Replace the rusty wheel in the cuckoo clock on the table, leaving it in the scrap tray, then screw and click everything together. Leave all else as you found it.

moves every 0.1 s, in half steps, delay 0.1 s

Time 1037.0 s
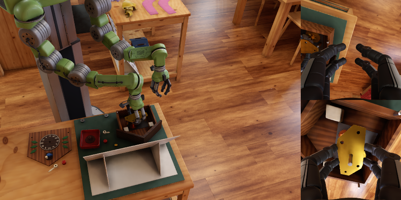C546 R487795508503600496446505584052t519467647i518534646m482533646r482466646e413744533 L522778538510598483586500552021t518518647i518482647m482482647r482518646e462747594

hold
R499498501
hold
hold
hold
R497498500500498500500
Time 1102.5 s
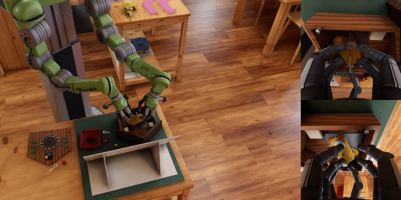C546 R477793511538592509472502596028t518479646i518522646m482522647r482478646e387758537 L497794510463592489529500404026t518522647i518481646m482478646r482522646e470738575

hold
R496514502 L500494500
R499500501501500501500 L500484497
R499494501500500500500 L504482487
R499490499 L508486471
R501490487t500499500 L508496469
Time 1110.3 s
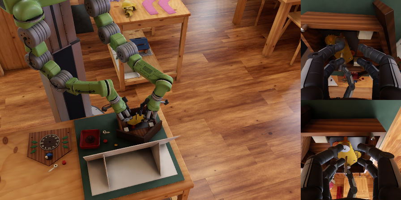C546 R474794507537592511471501596028t519478646i518522646m482522647r482478646e387759535 L500793504463592489529501404029t518522647i518478647m482478646r482522646e474733570

R531496488
hold
Rt499498501
hold
hold
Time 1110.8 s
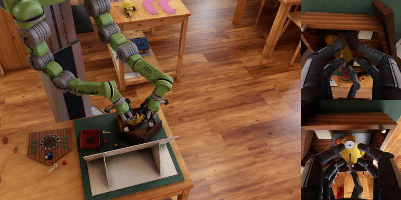C546 R479794505537592511471500596026t519480646i518522646m482522647r482478646e391757534 L500793504463592489529501404029t518522647i518478647m482478646r482522646e474733570

hold
R507506513
R511508524
R501506517
R487506505 Li500500501
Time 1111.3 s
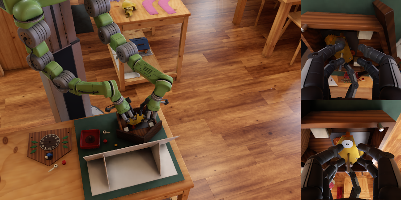C546 R480794508537592510471501596031t518476647i518522646m482522647r482478646e391758535 L500793504463592489529501404029t518522647i518478647m482478646r482522646e474733570

R480506498
R477506498t501504499
R476508496t501505498
R480508492t502505499
R493506472 Li500500502
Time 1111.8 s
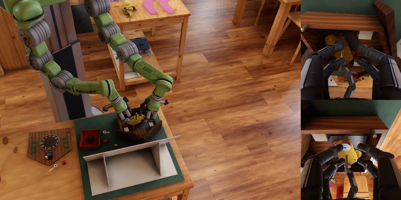C546 R475794507537592510471501596029t518478646i518522646m482522647r482478646e387759536 L499793504463592489529501404029t518522647i518478646m482478646r482522646e474733570

R510502454
R519500465t500499500
R521500489t499498500 Li500500503
R521500504 Li500501503
R524500506i500497500
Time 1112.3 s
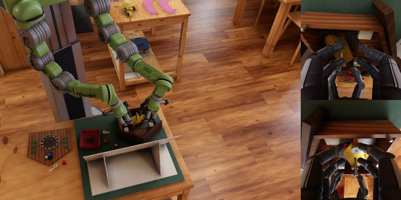C546 R477795501537592511471500596029t519479646i518524646m482522647r482478646e391757532 L500793504463592489529501404029t518522647i518477646m482478646r482522646e474733570

R527500506i500495500
R524502509i500493500
R511504527i500491499 Li500499502
R494506544i500492499
R484502534i500496499
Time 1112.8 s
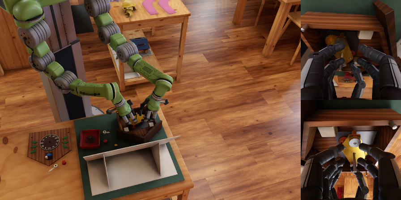C546 R481795504537592511471500596029t518479646i518523647m482522647r482478646e393757532 L500793504463592489529501404028t518522647i518478647m482478646r482522646e474733570

R482500510501500499500i500501500
R479502499
R477504498t501506499
R476506496t501506499i500502500
R483506495t501505499
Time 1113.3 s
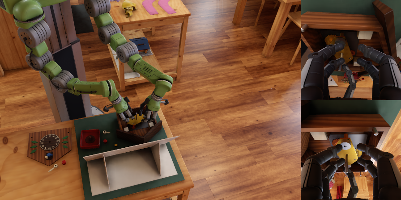C546 R476794507538592511471501596029t518477647i518521646m482522647r482478646e387759535 L500793504463592489529501404029t518522647i518478647m482478646r482522646e474733570

R507504490t501504500
R532498483
R529496486t500500501
Rt500498501
Rt500497500
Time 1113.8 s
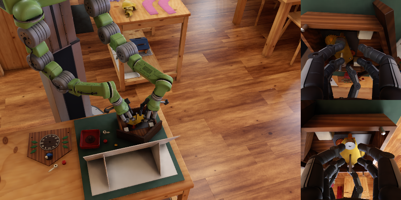C546 R479794505537592511471500596026t519481647i518522646m482522647r482478646e391758533 L500793504463592489529501404029t518522647i518478647m482478646r482522646e474733570

hold
hold
hold
L500494503500500500500
L500470500
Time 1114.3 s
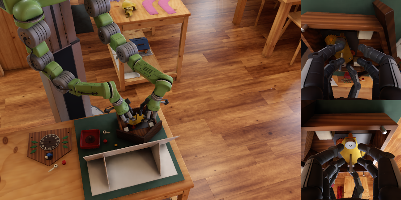C546 R479794505537592511471500596028t519478646i518522646m482522647r482478646e391758533 L500793504463592490529501404028t518522647i518478647m482478646r482522646e474732570

L499458499i500499500
L496464502
L494478503i500500498
hold
hold
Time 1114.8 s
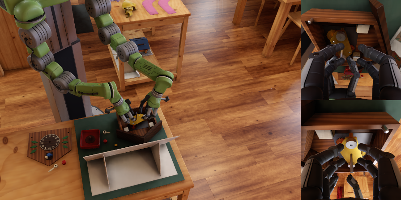C546 R479794505537592511471500596028t519478646i518522646m482522647r482478646e391758534 L500786504463592489529501404028t518522647i518478647m482478646r482522646e473730570

hold
hold
hold
hold
hold
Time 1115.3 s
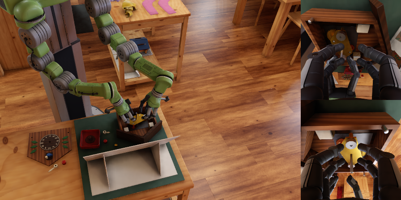C546 R479794504537592511471500596028t519478646i518522646m482522647r482478646e391758534 L500786503463592489529501404028t518522647i518478646m482478646r482522646e473730570

L497498506
L497498506
hold
hold
R499490504
R497484509 L496502507
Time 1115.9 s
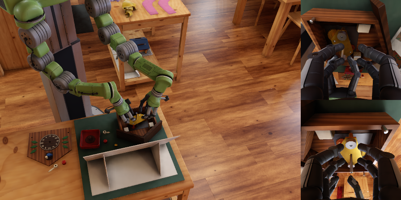C546 R479794505537592511472500596028t519478646i518522646m482522647r482478646e391758534 L500786504463592489529501404028t518522647i518478646m482478646r482522646e473731570

R492484523 L488520524500502500500
R487492534 L481540540499504501500
R491502530 L485542533499504501500
R495514517 L495530514
R496522504 L499518501
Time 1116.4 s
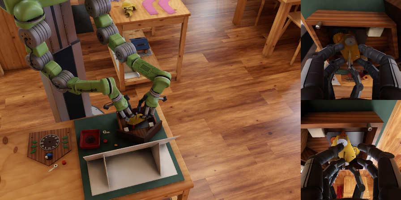C546 R477792510538592511472500596028t519478646i518522646m482522647r482478646e388759536 L497793510462592489527500404028t518522647i518478646m482478646r482522646e470737575

R496524499 L497510497
R496520499t500498501 L494506486
Rt500496502 L491502475
Rt500495503 L501502482
Rt500494503 L514500494
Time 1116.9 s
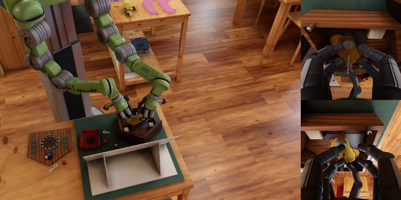C546 R477794510538592510471501596025t518481645i518522646m482522647r482478646e387759537 L496795507462592490527501404033t518522647i518474647m482478646r482522646e471736572

Rt501494503 L520498502i500506499
Rt501493503 L523498505i500509498
Rt502493503 L526498505i500511498
Rt502492503 L521498506i500512498
Rt502491504 L508498527i500511498
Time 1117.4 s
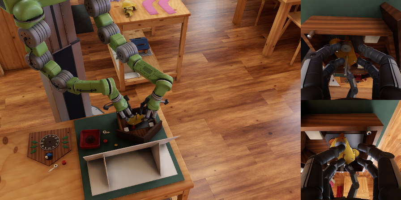C546 R477794510538592510472501596026t518481645i518522646m482522647r482478646e388759537 L500795508462592490528501404033t518522647i518473647m482478646r482522646e473735572

L491500544i500509498
Rt501490504 L481502537i500501499
Rt501489504 L478500512i500496501
Rt501489503 L479500496i500495501
Rt501488503 L474502492t500497499
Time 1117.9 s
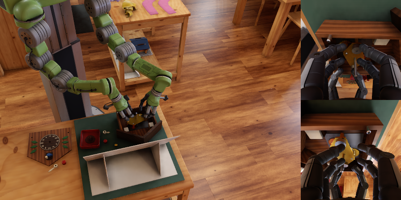C546 R477794510538592510472502596026t518481646i518522646m482522647r482478646e388759537 L499795514463592489528499404028t519525647i518481646m482478646r482522646e470739578

L470504494t499496499
Rt501487504 L469504492t499495499
Rt501486504 L481506474t499494499
L500508456t499494499
Rt502487504 L516506466t500497500
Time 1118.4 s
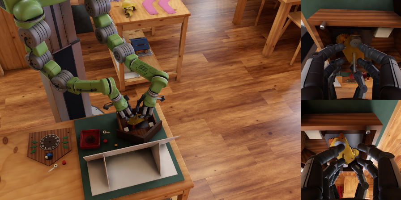C546 R477794511538592510472501596028t518479646i518522646m482522647r482478646e388759537 L495795509463592489527500404026t518521646i518479646m482478646r482522646e470738574

L521500487t500501500
L524500501t500502501
Rt502486503 L526500505i500508498
Rt502486503 L524498504i500509498
Rt501486503 L517498502t500501500i500510498
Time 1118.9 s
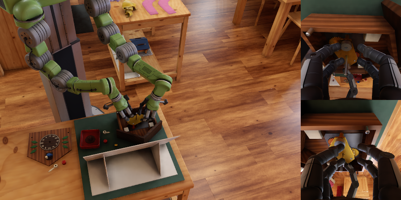C546 R477793511538592510472501596028t519479646i518522646m482522647r482478646e388759537 L500795508462592490528501404033t518521647i518472648m482478646r482522646e474735572

L493496507i500509498
L469496515
L469496512
hold
Li500498501
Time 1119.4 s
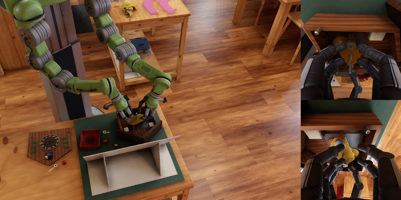C546 R477794511538592510472501596028t518479646i518522646m482522647r482478646e388759537 L497794510463592489527500404024t518522646i518482645m482478646r482522646e470738575

Li500496501
hold
L500500500
L501500499
L503502497
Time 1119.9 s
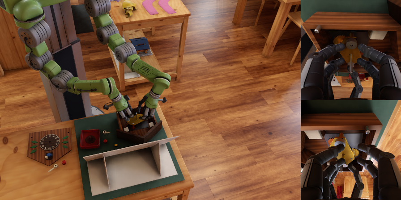C546 R477794510538592510472501596027t518479646i518522646m482522647r482478646e388759537 L497794510462592490527500404027t518522646i518479646m482478646r482522646e471737575

hold
hold
hold
L494504483
L491506472
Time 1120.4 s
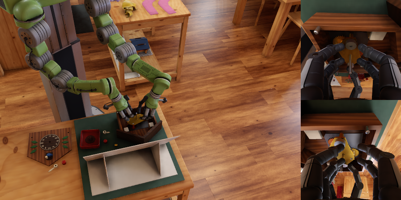C546 R477794510538592510472501596028t518479646i518522646m482522647r482478646e388759537 L497795509462592490527500404027t518522646i518479646m482478646r482522646e471737574

L499504477
Rt501487503 L513502493
L520500499499500499500i500508499
L523500502i500511498
L524500504i500513497
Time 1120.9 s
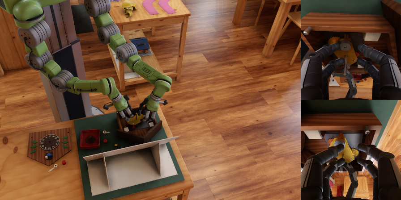C546 R477794511538592510472501596028t518479646i518522646m482522647r482478646e388759537 L499795507462592490528501404036t518522646i518470648m482478646r482522646e473735571

L521498506i500514497
Rt502488504 L506500525i500514497
L491500544
L481500535i500502499
L479500511i500495501
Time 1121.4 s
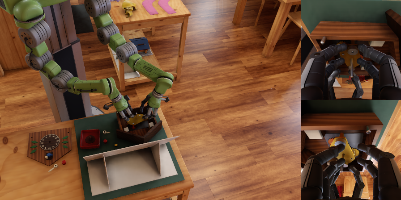C546 R477794510538592510472501596027t519480646i518522646m482522647r482478646e388759537 L500795513463592489528500404022t518522647i518485645m482478646r482522646e471738577

L479500496
L476502494t500498500i500495501
Rt501487503 L473504494i500497501
L471506492t499496500
L485508475
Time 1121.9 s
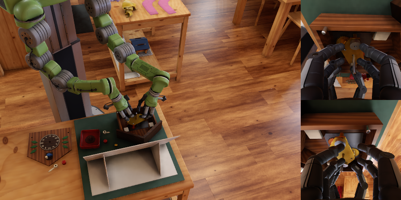C546 R477794510538592510472501596027t519480646i518522646m482522647r482478646e388759537 L495794512464592489528499404031t519526647i518478646m482478646r482522646e468740577

Rt501487504 L503506456t499494499
L516502466
L519500488t500500499
L523500502t500501500i500507498
L527500503i500510498
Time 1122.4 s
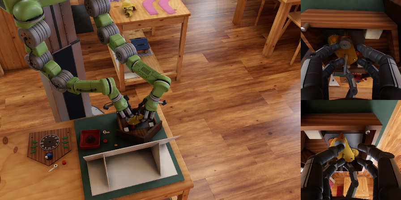C546 R477794510538592510472501596028t518479646i518522646m482522647r482478646e388759537 L498795507462592490528501404035t518521646i518470648m482478646r482522646e472736572

L524500504i500512497
Rt501488503 L519498504i500513497
L492496509i500512497
L471494514i500509498
L471494511
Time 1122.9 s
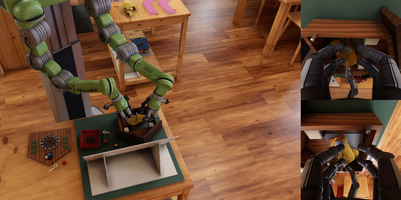C546 R477794510538592510472501596027t518480646i518522646m482522647r482478646e388759537 L499795509463592489527500404025t518521646i518480646m482478646r482522646e472737574

hold
Li500502500
L499502499i500500501
R497516497 Li500499500
R499496499501500501500 Li500498501
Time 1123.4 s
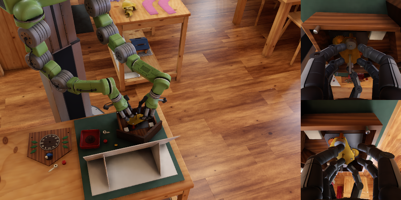C546 R477794510538592510472501596027t518479646i518522646m482522647r482478646e388759537 L497794509463592489527500404022t518521646i518483645m482478646r482522646e471737574

R500474500500500500500 Li500497501
R501456499 Li500496501
R500450500t500501500
R499450501t499509498 Li500498500
R497456503t499509498
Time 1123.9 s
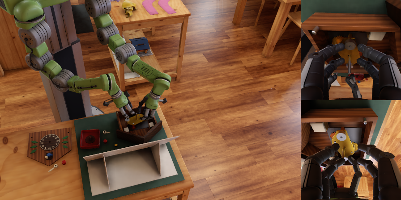C546 R477784510538592510472501596035t519472649i518522646m482522647r482478646e390756536 L497795509463592490527500404027t518521646i518479646m482478646r482522646e470738575

R499474501t499506498
R499490501
hold
hold
R499500501
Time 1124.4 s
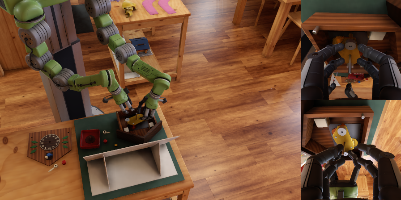C546 R477781510538592510472501596029t518478647i518522646m482522647r482478646e390755535 L497795509463592490527500404027t518521646i518478646m482478646r482522646e470738575

hold
R497500503
hold
R497498503
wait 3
Rt500498501i500502501m500502501r500497501
Rt500487504i500515504m500515504r500485504
Rt500470504i500530504m500529503r500466504
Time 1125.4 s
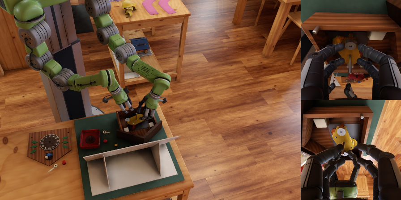C546 R477781511538592510472501596030t518477647i518522646m482523647r482478647e390755535 L497795509463592490527500404027t518521646i518478646m482478646r482522646e470738575

Rt500457500i500544500m500543500r500460501
Rt500465497i500535497m500539496r500462496
Rt500479496i500525495
Rt500490498i500511497m500511497
hold
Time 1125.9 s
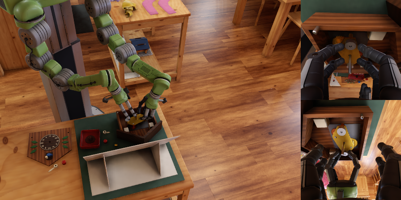C546 R477781511538592510472501596126t518430648i518571647m482572647r482429647e390755535 L497795509463592490527500404027t518521647i518478646m482478646r482522646e470738575

Rt500496499
hold
R483502492499500501500t500507500i500494500m500495500r500505500 L499488501
R458508477499500504500t500513500i500489500m500489500r500511500 L500472500
R432512464496498507500i500488500m500489500r500512500 L499454499
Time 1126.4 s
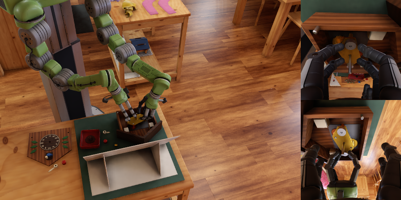C546 R476781510537592510472501596126t518426647i518572647m482573647r482428647e390755535 L497794509462592490527500404027t518521646i518478646m482478646r482522646e470737575

R415514453496496510500t500509499i500489499m500490499r500511499 L497442500
R406518448496496510500t500506500i500489500m500490500r500511500 L502436507
R405518446498498511500t500506500i500489500m500489500r500511500 L512430519501500499500
R405518449496498513500t500505500i500488500m500488500r500512500 L528438540
R406518448496496513500t500507499i500488497m500489499r500512497 L550456566501500496500
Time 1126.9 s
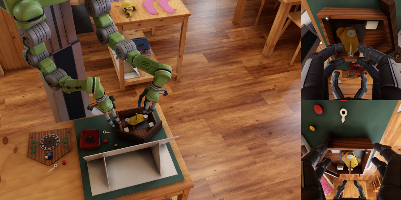C546 R453785496530595508469502595093t518443647i518552647m482553647r482448647e378755536 L499777511464593489528500404027t518521647i518478646m482478646r482522646e471729576

R406520448496496513500t500507500i500488493m500489495r500512493 L563476584503500494500
R405520446496496513500t500508500i500487486m500488489r500513486 L568486591504502493500
R404520448495496514500t500509498i500488487m500487485r500512487 L566492593504502493500
R405518446493498513500t500509495i500490491m500489489r500511491 L568492591504500493500
R404518445495498511500t500509491i500490496m500489494r500510496 L568492591504500493500
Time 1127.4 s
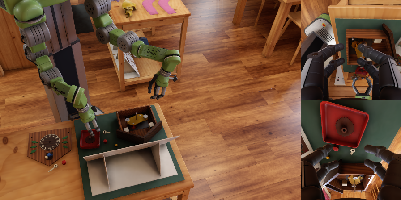C546 R431790483521598506466502594063t518454646i518533634m482535637r482467634e373753537 L513773531468594491527500404027t518521646i518478646m482478646r482522646e474725585

R404518448496496513500t500510488i500491499m500490498r500509499 L568492591504502493500
R405518446496496513500t500511489i500495500m500494499r500506500 L565496591503500491500
R405520446496496513500t500509493i500496500m500495500r500504500 L563500587501500493500
R404518445496498513500t500508497m500497500 L553516575503500494500
R404518445496498513500t500508499 L538534553
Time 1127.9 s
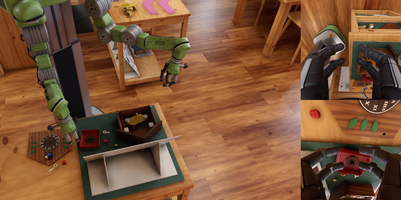C546 R404796467510599503463501593035t518471631i518522631m482522631r482479631e369751534 L532772557474596492528500404027t518521646i518478646m482478646r482522646e480721597

R408524446496496513500t500503499i500499499m500499499r500501499 L521538531503500497500
R415532450496496513500t500503499i500495498m500496498r500505498 L507520513
R432540464496498510500t500503500i500499500m500499500r500501500
R455544477t500502499i500497499m500497499r500503499
R477536489497500503500t500502500i500502501m500502501r500498501
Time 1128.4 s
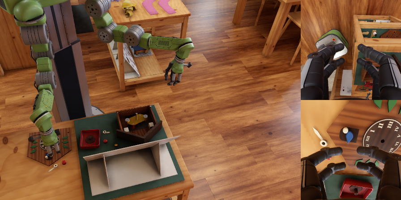C546 R383804454501600501461500592024t518479630i518519630m482519630r482482630e368753528 L536778562476597494528501404027t518521647i518478646m482478646r482522646e481724598

R493518496
Rt500500501m500502501
hold
hold
hold
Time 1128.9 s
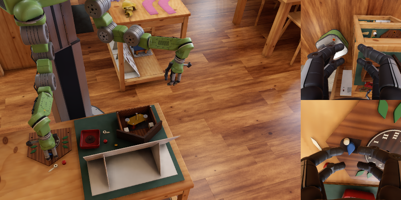C546 R382808453501600500461500592025t518479631i518520630m482521631r482480630e367754528 L536778562476597494528501404027t518521646i518478646m482478646r482522646e481724598

hold
hold
L497498503
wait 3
R499510501
R499520501499498501500
R499524501
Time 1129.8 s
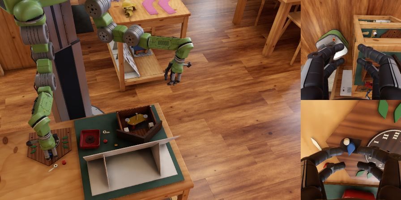C546 R382809453500600500461500592025t518479631i518520630m482521631r482480630e367755529 L536778562476597494528501404027t518521647i518478646m482478646r482522646e481724598

R497518500
R499510501
hold
hold
Rt500506500i500496500m500495500r500505500
hold
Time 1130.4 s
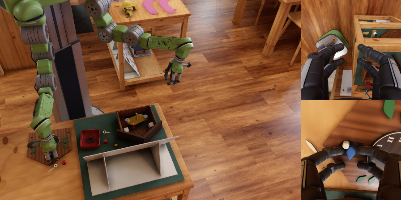C546 R382812453500600499460501592025t518480630i518520630m482521631r482480631e367756529 L536778562476597494528501404027t518521646i518478646m482478646r482522646e481724598

Rm500495500r500505500
Rt500503501i500496501m500495500r500505500
Rt500497501i500496501m500495500r500505500
Ri500501500m500495500r500505500
Ri500501500m500495500r500505500 L497498500
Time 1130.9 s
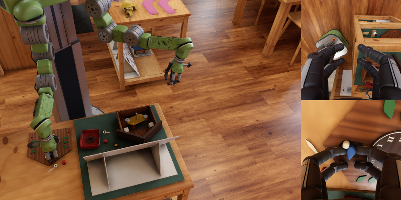C546 R382812453500600499460501592016t518484631i518516631m482513631r482488631e367756529 L536778562476597494528501404027t518521646i518478646m482478646r482522646e481724598

Rm500495500r500505500
Rm500495500r500505500
Rm500495500r500505500 L499498501
Rt500507497i500490496m500491494r500509494
Rt500514492i500480488m500482485r500518485
